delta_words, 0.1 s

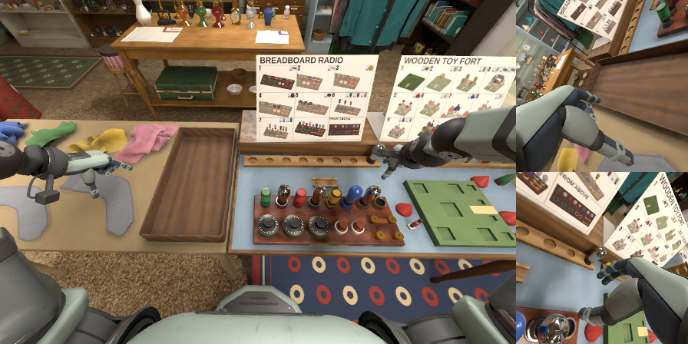R 394 468 361, -1 100 -1, 51 1 86, 52, tips 13 7 104, 20 72 105, 5 71 105, -8 34 53. L -370 422 283, 0 100 0, -52 0 -86, 61, tips 12 11 103, 13 -89 104, 5 -36 62, -9 -34 55. Base. Camera 1397, 1 80 59, 100 -1 0

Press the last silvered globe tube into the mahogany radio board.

R right 23 up 1 away 46 cw 13 open 1t500500500i500500500m500501500r500500502 L away 1 open 1t500500500i500499500m500500500r500500500 B500500500
